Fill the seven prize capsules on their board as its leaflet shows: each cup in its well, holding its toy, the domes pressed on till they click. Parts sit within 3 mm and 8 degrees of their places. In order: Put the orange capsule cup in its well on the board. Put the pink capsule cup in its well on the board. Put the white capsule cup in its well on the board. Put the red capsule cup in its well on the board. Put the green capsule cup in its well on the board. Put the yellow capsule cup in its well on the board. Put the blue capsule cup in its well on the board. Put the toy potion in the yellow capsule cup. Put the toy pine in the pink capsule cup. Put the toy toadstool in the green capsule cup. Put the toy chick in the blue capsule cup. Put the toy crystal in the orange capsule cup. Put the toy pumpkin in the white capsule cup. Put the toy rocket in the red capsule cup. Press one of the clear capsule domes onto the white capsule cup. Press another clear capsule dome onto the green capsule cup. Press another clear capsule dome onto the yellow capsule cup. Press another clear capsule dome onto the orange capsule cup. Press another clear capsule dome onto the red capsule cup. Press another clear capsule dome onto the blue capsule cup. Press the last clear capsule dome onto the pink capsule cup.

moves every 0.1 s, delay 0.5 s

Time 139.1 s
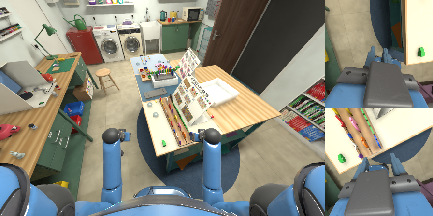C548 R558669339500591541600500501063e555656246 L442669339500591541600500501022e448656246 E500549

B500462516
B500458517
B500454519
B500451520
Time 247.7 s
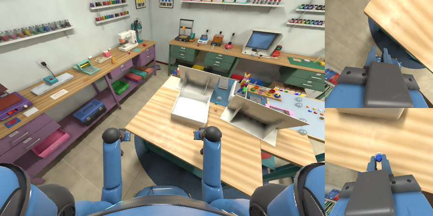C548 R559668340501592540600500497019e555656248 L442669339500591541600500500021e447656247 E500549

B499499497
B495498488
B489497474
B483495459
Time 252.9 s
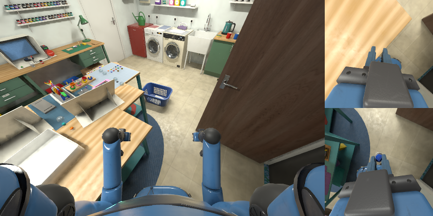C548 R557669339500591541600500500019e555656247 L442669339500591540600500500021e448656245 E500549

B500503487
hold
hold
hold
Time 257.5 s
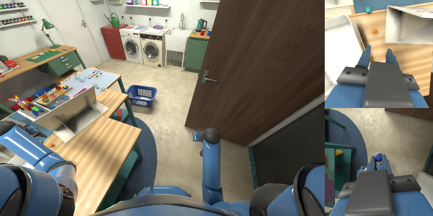C548 R557669339500591541600500500019e555656246 L312657330470592525564500577046e394633279 E500549

R500525500e500521497 L500525500e501522499
R500525500e500520497 L500525500e501522499
R500521500e500520499 L500520500e500520500
R500520499e500520500 L500519500e500520500
R500520499e500520500 L500520500e500521500
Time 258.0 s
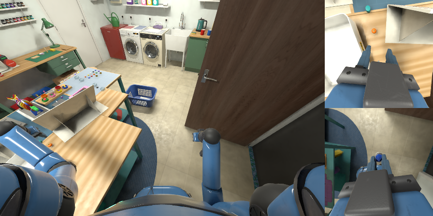C548 R557669339500591541600500500019e555656246 L312657330470592525564500577046e394633279 E500549

R500520500e500521500 L500520500e500521500
R500519500e500521501 L500519500e500520500
R500519500e500520501 L500518500e500520500
R500515500e500520503 L500515499e499519500
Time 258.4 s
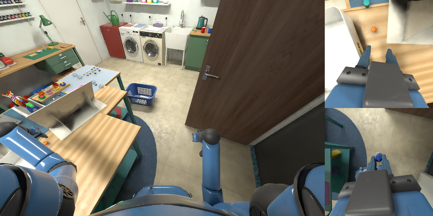C548 R557671339500591541600500500019e555656245 L312659330470592525564500577046e395633279 E500549

R500508500e500515504 L500509499e498514501
R500502500
hold
L501500500
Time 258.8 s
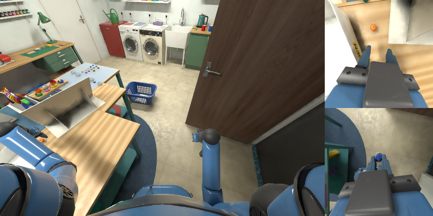C548 R557670339500591541600500500019e555656245 L312659330470592525564500577046e395633279 E500549

hold
hold
L491500503
L482500507
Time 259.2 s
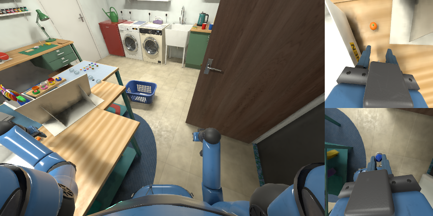C548 R557668339500591541600500500019e555656246 L312657330470592525564500577046e394633279 E500549

L475499509
L473499510
L472499510
L472499510
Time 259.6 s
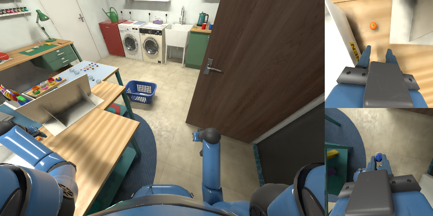C548 R557669339500591541600500500019e555656246 L312657330470592525564500577046e394633279 E500549

L476499508
L483499506
L491499503
hold
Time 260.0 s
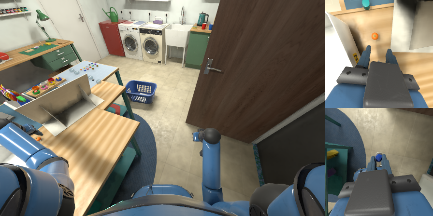C548 R557669339500591541600500500019e555656246 L304657333470592525564500577046e387625282 E500549

hold
hold
L499508500500501500497
L499516500500501500496
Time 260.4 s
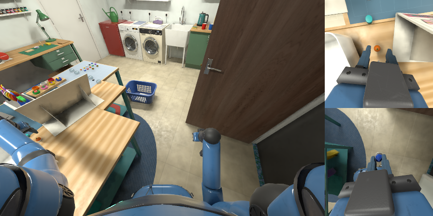C548 R557669339500591541600500500019e555656246 L292657338470592525564500577046e379614286 E500549

L499518500
L500517500
L500515500500500500497
L501512500
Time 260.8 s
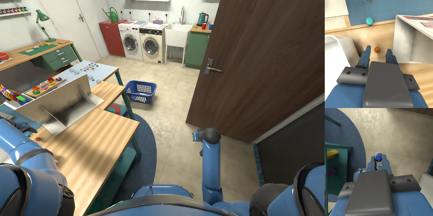C548 R557669339500591541600500500019e555656246 L291657338470592525564500577046e379613286 E500549

L500507500500500500497
hold
L500499500500500500497
hold
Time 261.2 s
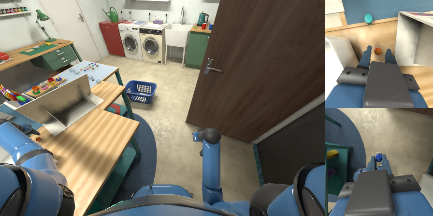C548 R557669339500591541600500500019e555656246 L291664338470592525564500577042e379613286 E500549

L500500500500500500497
L500500500
L500499500500500501497
hold
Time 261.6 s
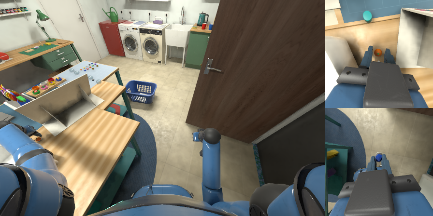C548 R557669339500591541600500500019e555656246 L291668338471592525564500577036e379613286 E500549

L501500500500500500497
hold
L500500500500500500497
hold
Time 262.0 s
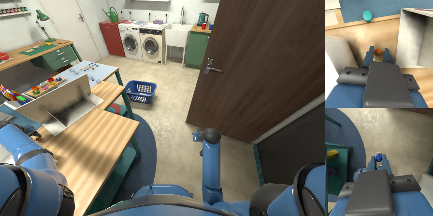C548 R557669339500591541600500500019e555656246 L291668338471592525564500577030e379613286 E500549

L500499499500500500497
hold
L500500500500500500497
hold
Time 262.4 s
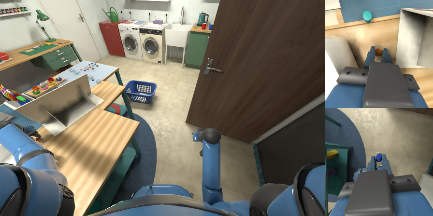C548 R557669339500591541600500500019e555656246 L291668338470592525564500577024e379614286 E500549

L500499500500500500497
hold
L500500500500500500497
hold
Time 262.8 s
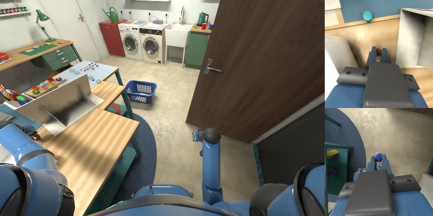C548 R557669339500591541600500500019e555656246 L291668338470592525564500577018e379614285 E500549

L500500500500500500497
hold
hold
L501499499
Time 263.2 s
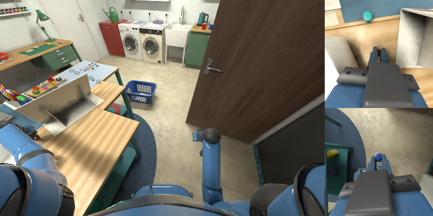C548 R557669339500591541600500500019e555656246 L291668338470592525564500577012e379614286 E500549

L503491498
L506481496
L512470491501500500509
L518466487
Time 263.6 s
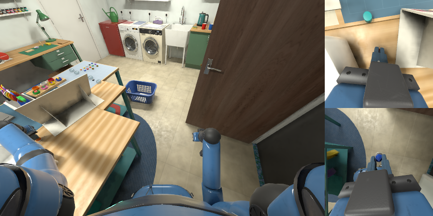C548 R557669339500591541600500500019e555656246 L291668338470592525564500577004e379614286 E500549

L517470488
L512478491
L506489495
R500500500 L501497499
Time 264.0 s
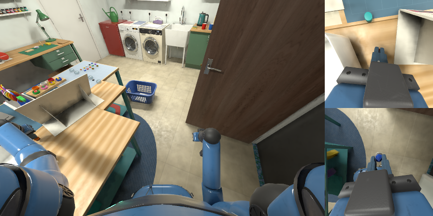C548 R557669339500591541600500500019e555656246 L293662336470592525564500577004e381616285 E500549

L500500500
hold
hold
hold
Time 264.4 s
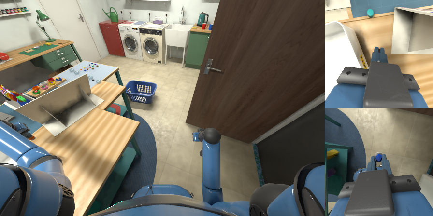C548 R557669339500591541600500500019e555656246 L299650332470592526564500577004e384622282 E500549

R500498500 L500498500
R500492500e500493500 L500493500e500492501
R500485500e500484499 L500485500e500484501
R500479500e500479500 L500478500e500478501
R501475499e500479502 L500474499e499477501
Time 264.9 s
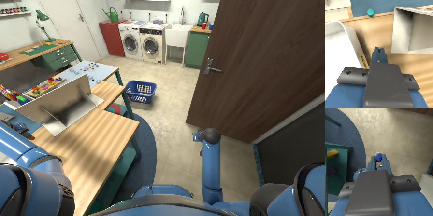C548 R557669339500591541600500500019e555656246 L300650332470592526564500577004e384622282 E500549

R501473499e500479503 L500473500e499477501
R500477500e500479501 L500477500e499478501
R500479500e500479500 L500479500e500479501
R500480500e500479500 L500479500e500479500
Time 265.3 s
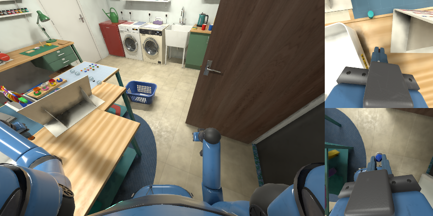C548 R557668339500591541600500500019e555657246 L300650332470592525564500577004e384623282 E500549

R500479500e500479500 L500478500e500479501
R500480500e500479500 L500479500e500479500
R500481500e500479498 L500481500e500480500
R500486500e500479496 L500486500e501481500
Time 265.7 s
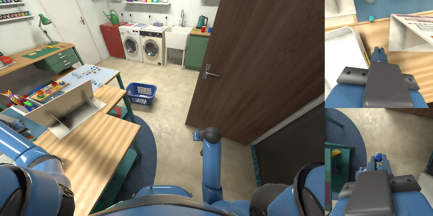C548 R557667339500591541600500500019e555657247 L300649332470592525564500577004e384623282 E500549

R500492500e500487496 L500493500e501489500
R500498499
L501500499
hold
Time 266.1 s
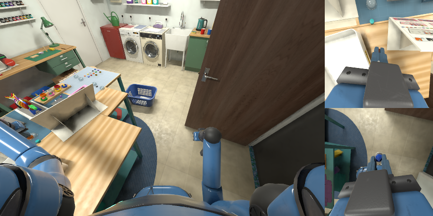C548 R557667339500591541600500500019e555657247 L299648332470592526564500577004e384623282 E500549

hold
R500489506503500500500 L511496506500501501500
R501478512506500500500 L523493513501503502500
R501469517508500500500 L534491520502505503500
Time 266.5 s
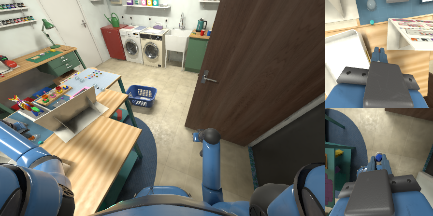C548 R557669339500591541600500500019e555656246 L299650332470592526564500577004e384622282 E500549

R501462521510500500500 L541489524503506504500
R501457524511500500500 L545488526503507504500
R501455525512500500500 L546488526503507504500
R500455524512500500500 L546488526504507504500
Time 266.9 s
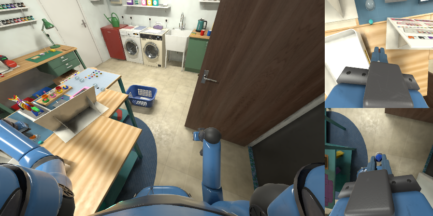C548 R557666341500590544600500500019e555656247 L303649334469592526565500576004e386623282 E500549

R500455523512500500500 L547488527504508503500
R500455524512500500500 L547487527504509503500
R501455524512500500500 L547487527504509503500
R501457523512500501500 L547488527504508503500
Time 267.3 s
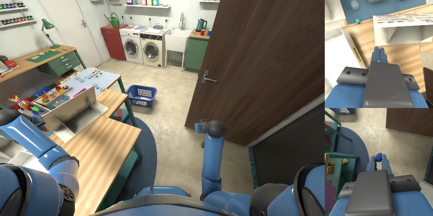C548 R558649350500582557600500500019e555656257 L321645344466588533572501569004e396632284 E500549

R501460521511500501500 L547487526505509503500
R500468516509500500500 L548486523505509503500
R500478511506500500500 L549487520505509502500
R500489505503500500500 L551486517505509502500
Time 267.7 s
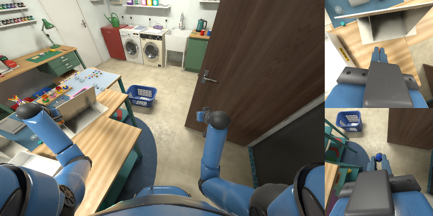C548 R558629361500571571600500500019e556654272 L341639356466584542580502560004e406637287 E500549

R500496501 L552486513505509502500
L553486508505509502500
L553485504505509502500
L553485501505510501500
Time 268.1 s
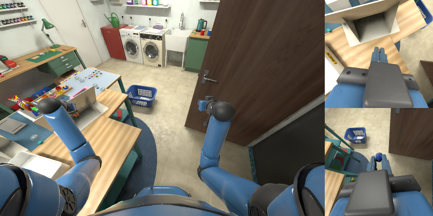C548 R558613369500560580600500500019e556650284 L363633367468579552587502550004e416641289 E500549

L553485499505510501500
L553485498506510501500
L553485497506510500500
L553485497506510500500
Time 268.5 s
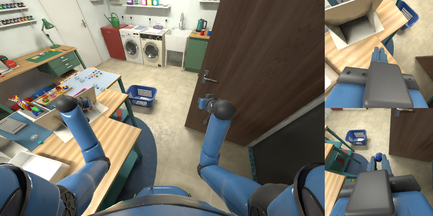C548 R558612370500558581600500500019e556649286 L386627372473574562593502538004e425644289 E500549

L553486497505511500500
L553486498505511500500
L550486498505511500500
L540489498504509499500
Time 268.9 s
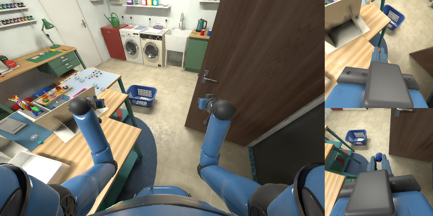C548 R558612370500558581600500500019e556649286 L409621371481568571597502524004e434647287 E500549

L527493498503506499500
L513496499502504500500
hold
hold
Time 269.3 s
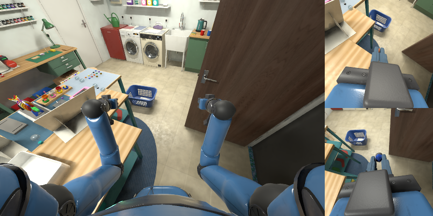C548 R558612370500558581600500500019e556649286 L433614370493561579600501509004e441648286 E500549

hold
hold
B497500503
B489501513
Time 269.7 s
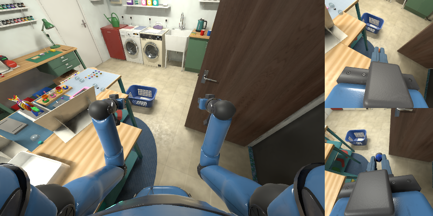C548 R558612370500558581600500500019e556649286 L443612370500558581600500500004e445649286 E500549

B477502528
B465503542
B455503553
B447503562
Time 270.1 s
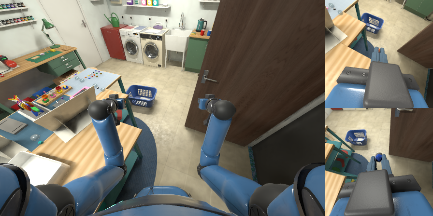C548 R558612370500558581600500500019e556649286 L443612370500558581600500500004e445649286 E500549

B442503568
B440502571
L503499500 B440502571
B444502568
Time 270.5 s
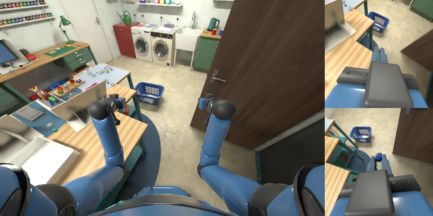C549 R558612369500559581600500500019e557649286 L442612369500559581600500500004e446648287 E500549

B450502561
B457502552
B467503540
B479502526
